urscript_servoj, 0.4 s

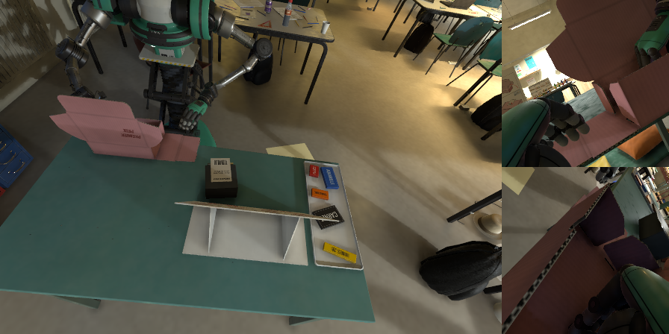R joints 57 28 -55 77 79 -62 -67, 572 -46 796, 27 3 -96, -6 100 1, 0, tips 9 42 122, 22 40 122, 3 52 126, -12 51 122, -28 53 109. L joints -10 70 -31 129 -58 -30 120, 423 181 807, 54 -33 -77, -79 12 -61, 68, tips 15 -6 124, 21 -88 126, 4 -88 125, -13 -89 122, -27 -88 109. Torso joints 231. Base. Camera 1220 448 1557, -62 6 -78, -7 99 13
servoj([0.9999, 0.4800, -0.9564, 1.3477, 1.3726, -1.0802, -1.1775]) # right
rq_move(255) # right
set_thumb([0.009, 0.042, 0.122]) # right
set_index([0.022, 0.040, 0.122]) # right
set_middle([0.003, 0.052, 0.126]) # right
set_ring([-0.012, 0.051, 0.122]) # right
set_little([-0.028, 0.053, 0.109]) # right
servoj([-0.1706, 1.2252, -0.5475, 2.2429, -1.0079, -0.5220, 2.0915]) # left
rq_move(76) # left
set_thumb([0.015, -0.006, 0.124]) # left
set_index([0.021, -0.088, 0.126]) # left
set_middle([0.004, -0.088, 0.125]) # left
set_ring([-0.013, -0.089, 0.122]) # left
set_little([-0.027, -0.088, 0.109]) # left
set_torso([0.231])
set_base([0.000, 0.000, 0.0000])

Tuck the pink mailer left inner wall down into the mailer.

servoj([0.9898, 0.4778, -0.9611, 1.3334, 1.3727, -1.0752, -1.1885]) # right
set_index([0.027, 0.052, 0.126]) # right
set_middle([0.003, 0.050, 0.126]) # right
set_little([-0.027, 0.054, 0.109]) # right
servoj([-0.2779, 1.0303, -0.6208, 2.0006, -1.7409, -0.8008, 2.4649]) # left
rq_move(66) # left
set_thumb([0.015, -0.003, 0.124]) # left
set_index([0.021, -0.090, 0.126]) # left
set_middle([0.004, -0.090, 0.125]) # left
set_ring([-0.013, -0.090, 0.122]) # left
set_little([-0.028, -0.092, 0.108]) # left
set_base([0.000, 0.000, -0.0001])
